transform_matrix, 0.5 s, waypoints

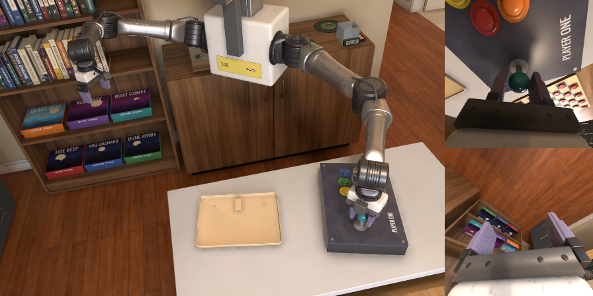R 534 -360 1090, 1 2 -100, 100 7 2, 94. L 551 647 920, 0 0 -100, 19 98 0, 41. Base. Camera 1331 727 1860, -62 -43 -66, -50 86 -10
right matrix: -0.073 0.997 0.015 0.534 0.997 0.073 0.017 -0.360 0.015 0.016 -1.000 1.090; gripper: 0.094
left matrix: -0.983 0.185 0.002 0.551 0.185 0.983 -0.001 0.647 -0.002 0.000 -1.000 0.920; gripper: 0.041
base: 0.000 0.000 0.000

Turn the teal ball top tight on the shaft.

right matrix: -0.073 0.997 0.014 0.534 0.997 0.073 0.017 -0.360 0.016 0.015 -1.000 1.090
left matrix: -1.000 0.021 0.002 0.551 0.021 1.000 0.000 0.647 -0.002 0.000 -1.000 0.920; gripper: 0.023
